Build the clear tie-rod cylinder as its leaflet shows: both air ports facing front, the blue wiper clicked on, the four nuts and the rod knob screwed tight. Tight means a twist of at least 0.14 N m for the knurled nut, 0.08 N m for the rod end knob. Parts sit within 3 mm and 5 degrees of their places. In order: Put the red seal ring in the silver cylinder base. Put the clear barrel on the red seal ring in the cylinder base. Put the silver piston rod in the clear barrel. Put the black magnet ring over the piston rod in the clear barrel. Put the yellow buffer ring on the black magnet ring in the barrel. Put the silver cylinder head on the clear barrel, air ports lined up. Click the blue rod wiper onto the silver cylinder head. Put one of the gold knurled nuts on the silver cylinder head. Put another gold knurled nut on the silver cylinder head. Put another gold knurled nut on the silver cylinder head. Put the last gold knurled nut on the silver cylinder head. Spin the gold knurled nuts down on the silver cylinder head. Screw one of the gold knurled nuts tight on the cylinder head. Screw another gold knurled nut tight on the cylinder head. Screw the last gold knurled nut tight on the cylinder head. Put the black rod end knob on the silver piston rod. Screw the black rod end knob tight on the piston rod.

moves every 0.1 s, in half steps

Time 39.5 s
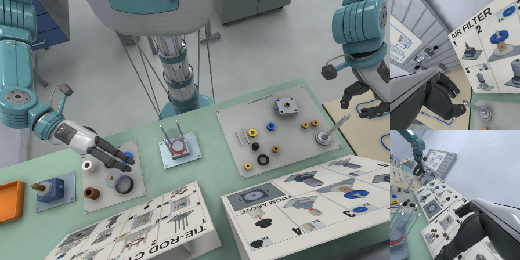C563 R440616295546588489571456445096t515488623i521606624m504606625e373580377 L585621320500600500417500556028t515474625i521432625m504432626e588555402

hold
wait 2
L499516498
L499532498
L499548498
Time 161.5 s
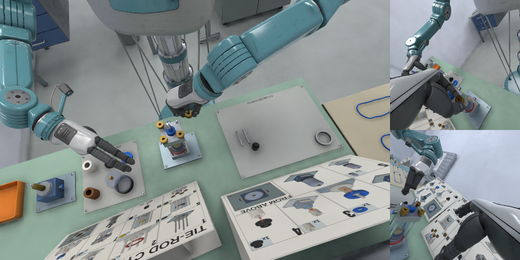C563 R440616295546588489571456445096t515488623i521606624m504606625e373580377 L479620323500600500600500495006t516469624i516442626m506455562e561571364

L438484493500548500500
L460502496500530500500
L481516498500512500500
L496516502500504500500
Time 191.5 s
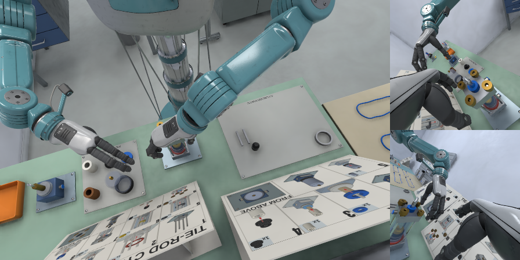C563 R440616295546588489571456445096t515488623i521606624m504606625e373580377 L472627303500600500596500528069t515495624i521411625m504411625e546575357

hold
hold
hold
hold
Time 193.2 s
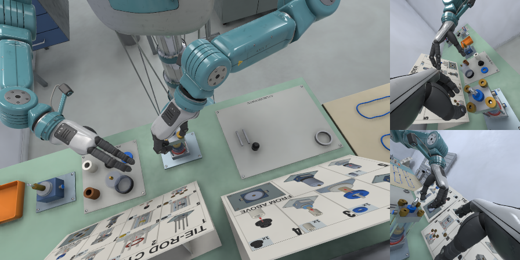C563 R440616295546588489571456445096t515488623i521606624m504606625e373580377 L473620306500600500576500566031t515476624i521430625m504429625e550577362

L504502509500442500500m500501500
L504500509500442500500t501490498i500507498m500503499
L504500509500442500500t501500500i500501500m500499500
L504502509500442500500t501492498i500505499m500503499
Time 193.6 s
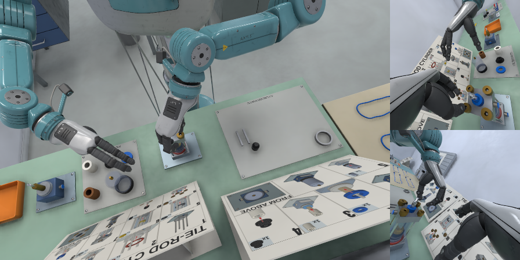C563 R440616295546588489571456445096t515488623i521606624m504606625e373580377 L474620308500600500542500591022t516471623i521436624m504432624e547584367

L503504510500442500500t499503501i500497501m500500501
L503502510499442498500t500496500i500501500m500501500
L504504509499444498500t499504501i500496501m500499501
L504504509499444498500
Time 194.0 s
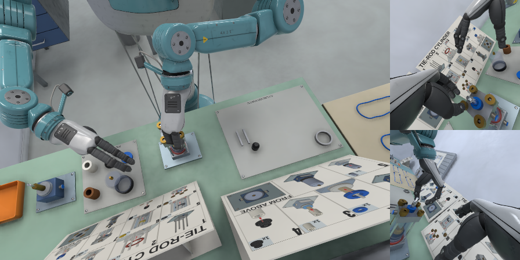C563 R440616295546588489571456445096t515488623i521606624m504606625e373580377 L475621309500600500502500600022t516471624i521435625m504432625e538589370

L504504509500448500500e457516504
L504500507500454500500
L503500505501468497500
L502500504501480497500
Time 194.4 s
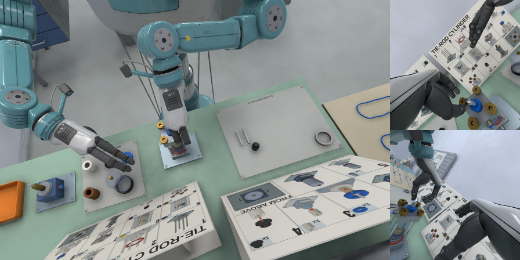C563 R440616295546588489571456445096t515488623i521606624m504606625e373580377 L476621311500600500470500595027t515474624i521432625m504432625e530592371

L501500502500490500500
hold
hold
hold
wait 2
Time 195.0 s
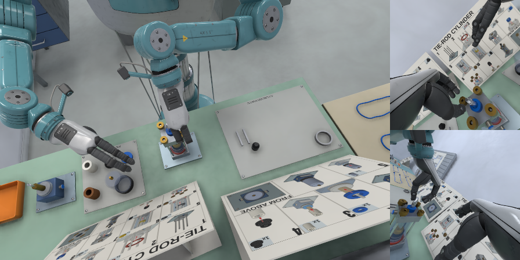C563 R440616295546588489571456445096t515488623i521606624m504606625e373580377 L476621311500600500465500594027t515474624i521432625m504432625e529593371

hold
L501502497
hold
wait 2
L497510499
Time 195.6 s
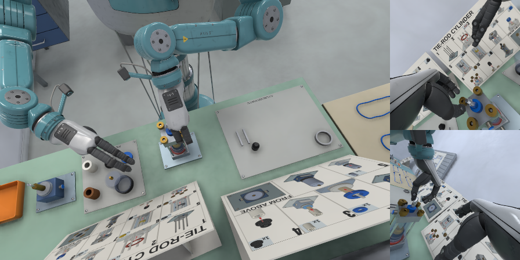C563 R440616295546588489571456445096t515488623i521606624m504606625e373580377 L476622311500600500466500594027t515474624i521432625m504432625e529593371

L497520499
L498524501
L499520503
hold
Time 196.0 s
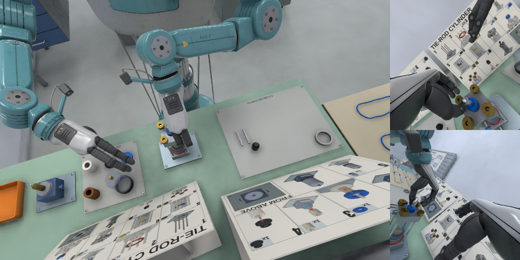C563 R440616295546588489571456445096t515488623i521606624m504606625e373580377 L476626311500600500466500594027t515474624i521432625m504432625e528593372

L500504500
hold
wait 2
Lt500496500i500505500m500505500
hold
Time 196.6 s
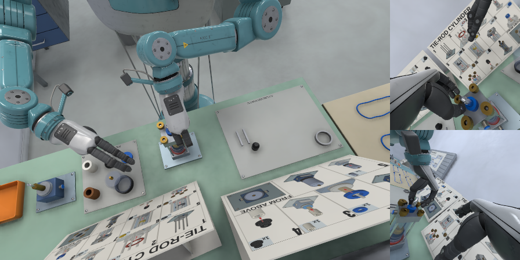C563 R440616295546588489571456445096t515488623i521606624m504606625e373580377 L476626311500600500466500594023t515472624i521434626m504434625e528593373

Lt500496500i500505500m500505500
Lt500496500i500506500m500505500
Li500505500m500505500
Lt500501500i500506500m500505500
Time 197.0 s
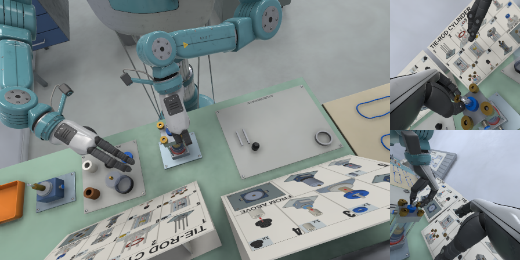C563 R440616295546588489571456445096t515488623i521606624m504606625e373580377 L476626311500600500466500594015t515469624i521439626m504440625e528593373

Lt500502500i500501499m500505500
Lm500505500
Li500500499m500506500
Lt500495499i500505499m500502499
Lt501485496i499511497m500504497
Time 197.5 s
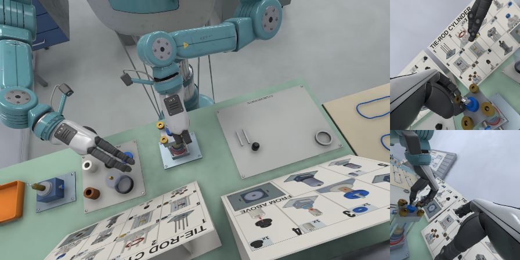C563 R440616295546588489571456445096t515488623i521606624m504606625e373580377 L476626311500600500465500594014t515471624i521440625m504445626e529593373

Lt502476492i499517494m501507495
Lt503475490i499518492m501509495
Lt503481494i499514495m501506497
Lt503479493i498516494m500507497
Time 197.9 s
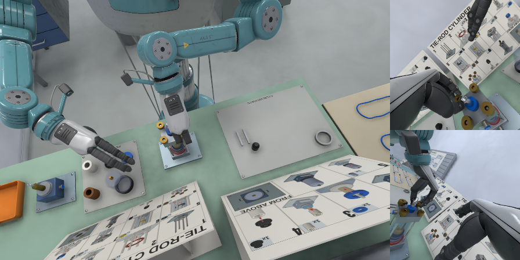C563 R440616295546588489571456445096t515488623i521606624m504606625e373580377 L476626311500600500465500594010t515468624i522441625m504445625e529593373

Lt503476491i498518493m500508496
Lt503478491i498517493
L500500500499502498500t503482494i499515494m501506497
L498500501499516498500t504479492i498516493m501506497
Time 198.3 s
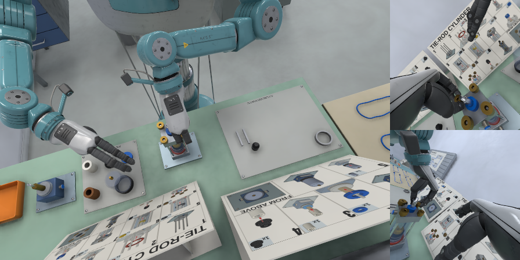C563 R440616295546588489571456445096t515488623i521606624m504606625e373580377 L476626311501600500467501594010t514468624i521441626m504445625e529593373

L498500501500532500500t504482494i499515494
L498500501501540502500m500505497
L498500501500540500500
L498500501500540500500t502482494m500505498
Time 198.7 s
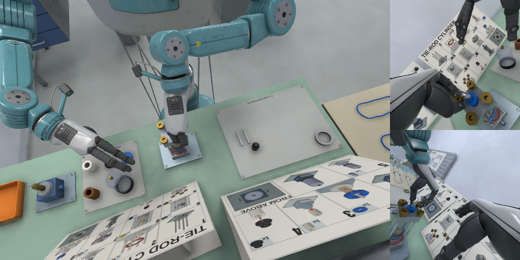C563 R440616295546588489571456445096t515488623i521606624m504606625e373580377 L476626311501600499494501600010t516468624i520441625m504445625e536592373

L498500501502540499500e542480490
L498500501502542499500
L500500500500540500500
L500500500501540502500t502480493i500516494
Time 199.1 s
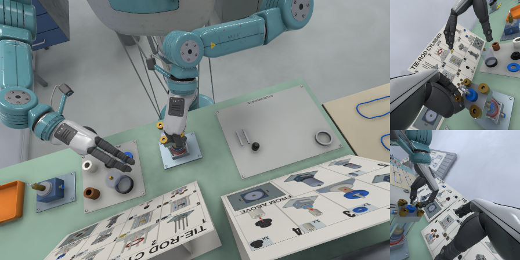C563 R440616295546588489571456445096t515488623i521606624m504606625e373580377 L476626311501600500523500597010t515468624i520441625m504445625e544588371

L500500500501540502500t502482494i500515494
L500500500500540500500
L500498500500540500500
L500498500500540500500
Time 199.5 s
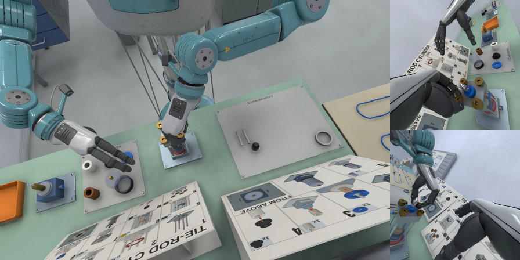C563 R440616295546588489571456445096t515488623i521606624m504606625e373580377 L476626311501600500550500586010t515468624i522441625m504445625e550583369

L500500500500540500500
L500500500501540502500
L500498500501538502500
L500498500500524500500
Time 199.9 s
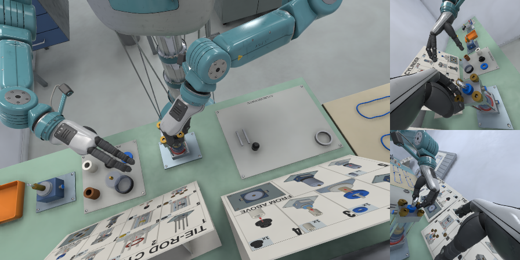C563 R440616295546588489571456445096t515488623i521606624m504606625e373580377 L476626310500600500572500569010t515468624i522441625m504446625e554578366

hold
Li498515494m500503498
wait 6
Lt501490497i500508497m500502499
Lt499500500i500501500m500501500
Lt500501500i500499500m500499500
Lt500502500i500499500m500498500
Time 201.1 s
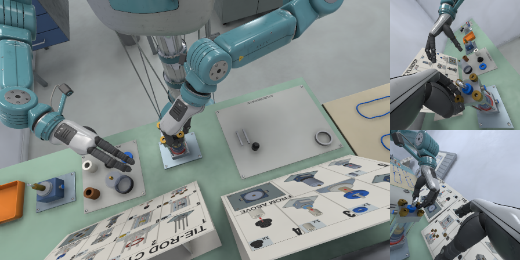C563 R440616295546588489571456445096t515488623i521606624m504606625e373580377 L476626310500600500573500569014t515470624i521439626m503444625e555578366

Lt500502500i500498500m500497500
Lt500502500i500498500m500497500
Lt500506500i500493500m500490500
Lt500504500m500490500
Lt501502500i500496499
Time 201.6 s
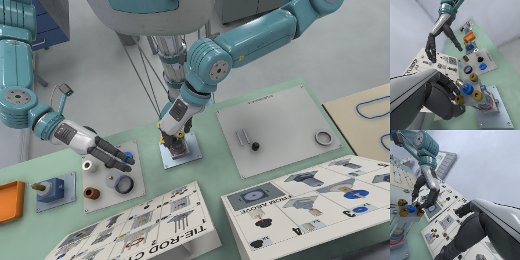C563 R440616295546588489571456445096t515488623i521606624m504606625e373580377 L476626310500600500573500569025t514475624i521433626m503435625e555578366

Lm501497500
L501500502500494500500
L501500502500484500500
L498500501500466500500
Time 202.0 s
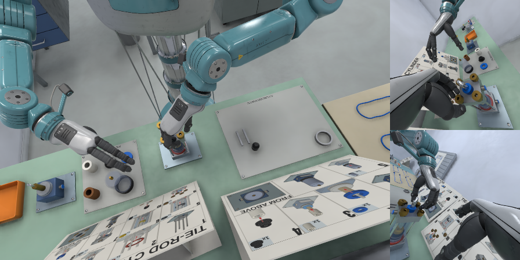C563 R440616295546588489571456445096t515488623i521606624m504606625e373580377 L476626311500600500569500572027t515474624i521432625m504432625e554579367

L498500501500448500500
L498500501500436500500
L501500502500430500500
L501500502500426500500e445536512
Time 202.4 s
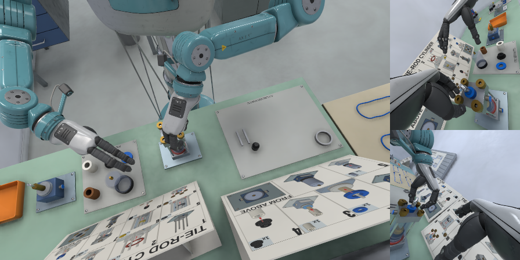C563 R440616295546588489571456445096t515488623i521606624m504606625e373580377 L476626311500600500533500594027t515474624i521432625m504432625e547586371

L500500500499426498500
L500500500499430498500
L501500502499434498500
L499500503499446498500
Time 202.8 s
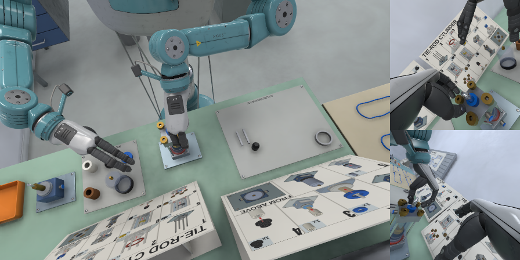C563 R440616295546588489571456445096t515488623i521606624m504606625e373580377 L476626311500600500483500599027t515474624i521432625m504432625e534592372

L499502503499462498500
L500502500502480499500
L500500500502492499500
hold
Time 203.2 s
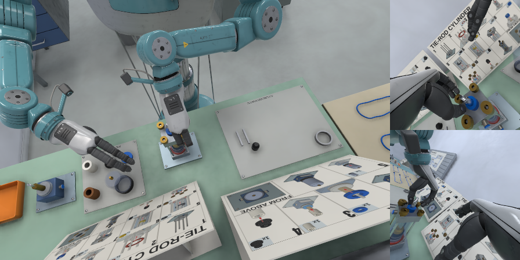C563 R440616295546588489571456445096t515488623i521606624m504606625e373580377 L476626311500600500465500594027t515474624i521432625m504432625e528593373

hold
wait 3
L500502500
hold
hold
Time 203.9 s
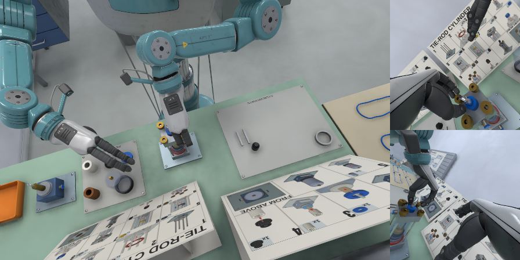C563 R440616295546588489571456445096t515488623i521606624m504606625e373580377 L476626311500600500465500594027t515474624i521432625m504432625e528594373

hold
Lt500495500i500503500m500504500
hold
Lm500504500
Lt500496500i500503500m500504500
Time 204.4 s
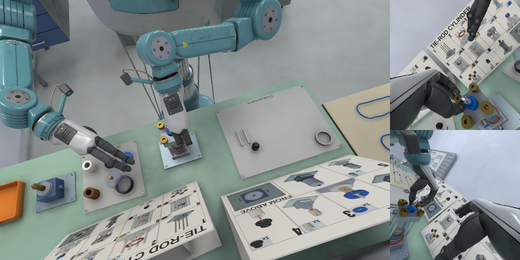C563 R440616295546588489571456445096t515488623i521606624m504606625e373580377 L476626311500600500465500594019t516470624i521435625m504437625e528594373

Lm500504500
Lt500497500i500503500m500504500
Lt500501500i500498500m500504500
Lm500504500
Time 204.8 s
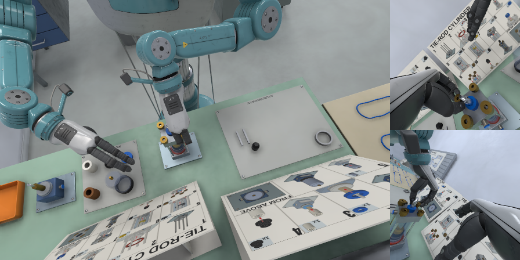C563 R440616295546588489571456445096t515488623i521606624m504606625e373580377 L476626311500600500465500594015t516469624i521436625m504441625e528594373

Lm500504500
Lt500499500m499500500
Lt500491498i500505499m500502499
Lt501486496i500508498m500503498
hold
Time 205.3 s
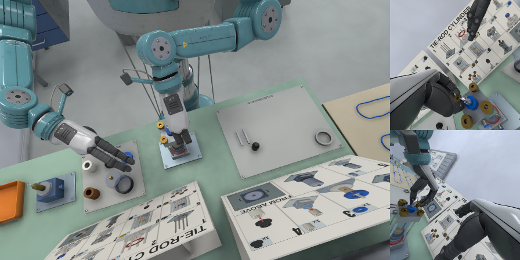C563 R440616295546588489571456445096t515488623i521606624m504606625e373580377 L476626312500600500465500594012t516467624i521437625m504443625e528594373

L499500498t501486496i499507498m500505498
Lt501484495i499509498
Lt502481493i499511496m501506497
Lt502479492i499513496m501507497
L501500497500502500500t502475489i499515494m501508496
L501500497500516500500t502473488i499515494
L501500497500532500500m500508496
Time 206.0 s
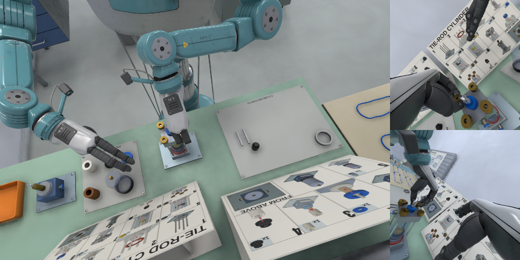C563 R440616295546588489571456445096t515488623i521606624m504606625e373580377 L476626312500600501469500595009t516465624i521438624m504444625e529593373

L501498497498540501500t502474489e545486496
L501498497498542501500
L501500497500542500500
L501500497500540500500
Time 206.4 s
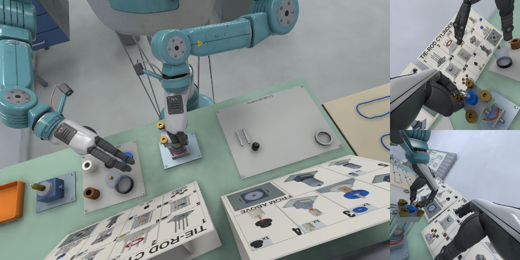C563 R440616295546588489571456445096t515488623i521606624m504606625e373580377 L476626311501600500498500600009t516465624i520438624m503444624e538591372

L501500497500540500500
L500500496500542500500
L500500496500542500500
L500498496501542502500
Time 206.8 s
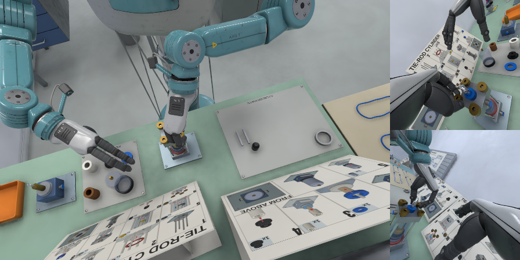C563 R440616295546588489571456445096t515488623i521606624m504606625e373580377 L476626311501600500527500596009t516465624i520438624m503445624e545587371

L500498496501542502500
L498500496498542501500
L498498496498540501500
L498498496500540500500
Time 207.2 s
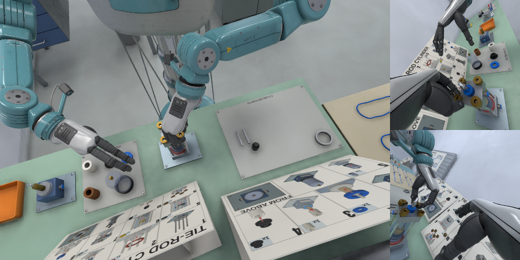C563 R440616295546588489571456445096t515488623i521606624m504606625e373580377 L476626311501600500553500585009t516465624i520438624m503445624e551582369

L498500496500542500500
L498498496500540500500e519470479
L498498496501526502500
hold
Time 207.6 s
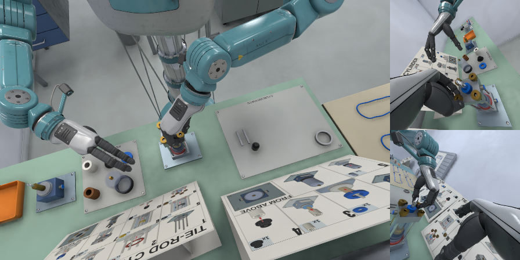C563 R440616295546588489571456445096t515488623i521606624m504606625e373580377 L476626311501600500573499569009t517466624i520438624m504445624e555577366

Lt500474488m501506497
L496498497498500501500
hold
hold
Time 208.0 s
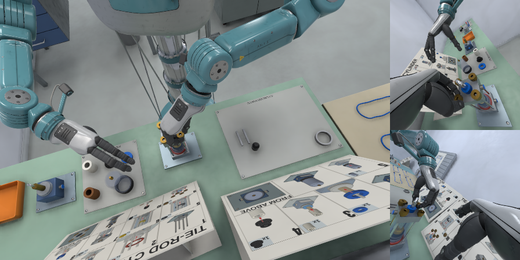C563 R440616295546588489571456445096t515488623i521606624m504606625e373580377 L476626311500600500573500568009t516465623i520438624m504445624e555577366

L500500500500500500500
hold
L499500498
hold
L500500500
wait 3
Lt499482493i500511496m501505498
Lt500495498i500503499m500502499
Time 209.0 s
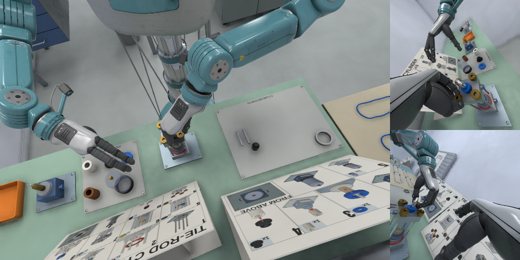C563 R440616295546588489571456445096t515488623i521606624m504606625e373580377 L476626311500600500573500568009t516465623i521438624m504444624e555577366

Lt500501500i500499500m500499500
Lt500501500m500499500
Lt500501500i499498500m500498500
Lt500502500i500498500m500497500
Lt500506500i500494500m500492500
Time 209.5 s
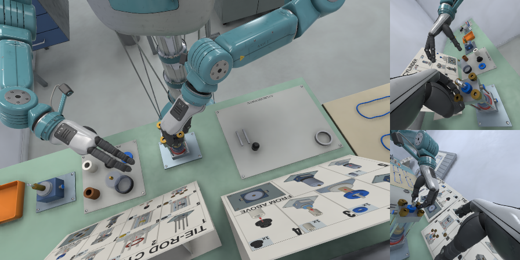C563 R440616295546588489571456445096t515488623i521606624m504606625e373580377 L476626311500600500573500568015t516468624i520435625m504442625e555577366

Lt499507500i500493500m500489500
Lt499505501i500495501
Li500499501m500496501
L500500500500498500500i501502501
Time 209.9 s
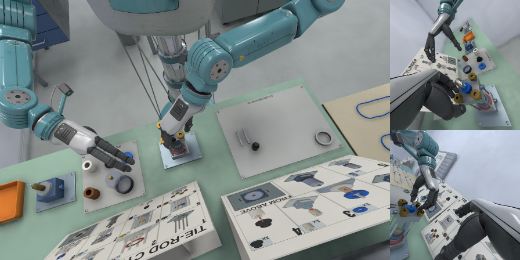C563 R440616295546588489571456445096t515488623i521606624m504606625e373580377 L476626311500600500573500568030t516474624i521428625m504431625e555577366

L499498498500488500500i501504500
L496498497500474500500
L497498499500454500500
L498500501500440500500
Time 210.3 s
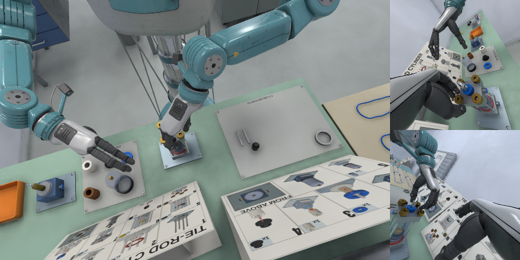C563 R440616295546588489571456445096t515488623i521606624m504606625e373580377 L476626311500600500559499580028t515475625i521432625m504432625e553580368

L498500501500432500500
L500500500499428498500
L500500500499426498500
L501500502499426498500
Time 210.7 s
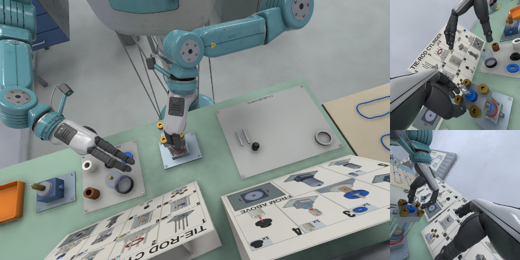C563 R440616295546588489571456445096t515488623i521606624m504606625e373580377 L476626311500600501513499599028t515475625i522432625m504432625e542589371

L501500502499430498500
L500500500499440498500
L500502500499456498500
L501502502499472498500e476504496
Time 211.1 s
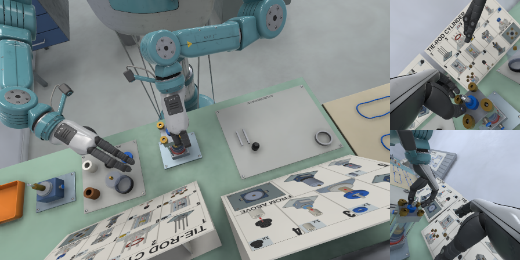C563 R440616295546588489571456445096t515488623i521606624m504606625e373580377 L476626311500600500471500596028t515475625i522432625m504432625e530593373

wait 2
L500500500500500500500
hold
Lt500499500m500501500
Lt500494500i500505500m500505500
